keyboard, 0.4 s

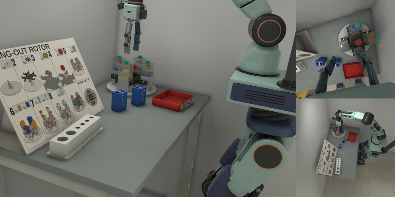R -49 250 1368, -1 100 1, 40 0 92, 77. Base. Camera 468, 3 33 94, 100 -9 0

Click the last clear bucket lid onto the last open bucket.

> d27 r48 s15 z61
